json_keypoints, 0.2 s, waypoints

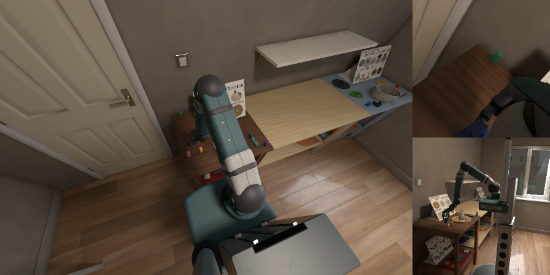R 543 54 828, 0 4 -100, 100 2 0, 11, tips 15 28 124, 16 64 125, 6 43 66. Base. Head -19 56. Camera 8 150 1661, 53 -18 -83, -32 -95 0
{"arm": {"points": [542.4, 48.8, 948.3, 527.4, 53.2, 828.4, 558.0, 53.9, 828.5], "thumb": [14.9, 28.1, 124.5], "index": [15.7, 64.0, 125.4], "middle": [6.4, 43.5, 66.3]}, "base": [0.0, 0.0, 0.000], "head": [-0.328, 0.977]}

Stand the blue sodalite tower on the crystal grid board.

{"arm": {"points": [542.8, -1.0, 953.2, 532.7, 4.8, 833.4, 552.6, 3.2, 833.3], "thumb": [15.3, 34.4, 123.2], "index": [16.4, 58.5, 124.1], "middle": [6.3, 43.5, 66.2]}}
